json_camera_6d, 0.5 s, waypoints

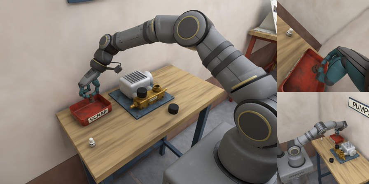R -189 20 697, -2 83 56, -83 30 -48, 3, tips 14 27 90, 15 47 92, 5 38 53. Base. Camera 1325, -1 -81 -59
{"arm": {"position": [-0.189, 0.020, 0.697], "rotation": [0.562, 0.474, -0.678, -0.827, 0.298, -0.478], "gripper": 0.003, "thumb": [0.014, 0.027, 0.090], "index": [0.015, 0.047, 0.092], "middle": [0.005, 0.038, 0.053]}, "base": [0.000, 0.000, 0.000]}

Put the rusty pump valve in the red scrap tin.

{"arm": {"position": [-0.190, 0.030, 0.704], "rotation": [0.553, 0.481, -0.681, -0.833, 0.291, -0.471], "gripper": 0.000, "thumb": [0.015, 0.035, 0.087], "index": [0.017, 0.039, 0.087], "middle": [0.005, 0.038, 0.053]}, "base": [0.000, 0.000, 0.000]}
